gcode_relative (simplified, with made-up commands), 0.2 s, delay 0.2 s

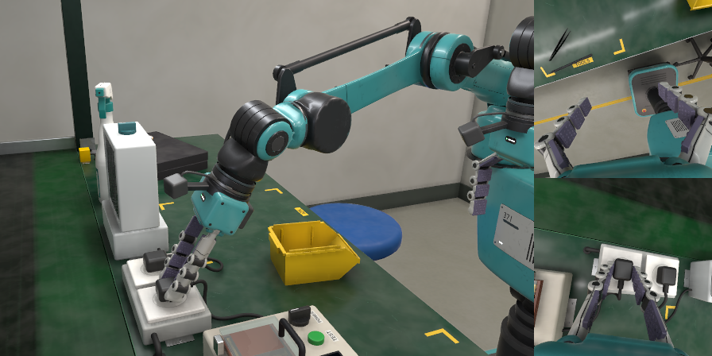R 861 90 70, 48 -8 -88, 2 -99 10, 34. L 417 246 163, 0 0 -100, 0 -100 0, 116. Camera 953 758 478, -31 -89 -35, -95 32 3

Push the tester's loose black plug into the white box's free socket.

T1 G91 G1 X-0.3 Y-0.1 Z-4.9 A0.0 B0.0 C0.0 S0.0
